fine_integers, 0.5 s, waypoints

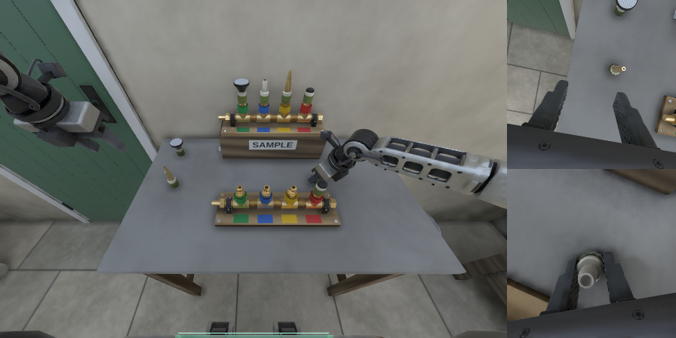R 494 -214 19, 28 20 -94, 58 -81 0, 28. L 425 340 222, 34 0 -94, 0 -100 0, 54. Base. Head 0 49. Camera 118 0 495, 66 0 -75, 0 -100 0
49395,-21440,1917,-28526,-9150,-5009,2769,42536,34002,22216,30922,-59,5447,5433,0,0,0,0,8553

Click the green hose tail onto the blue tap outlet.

49228,-21239,10836,-28597,-9105,-5013,28,42525,33949,22185,30922,-59,5446,5433,1,-2,1,-11,8538
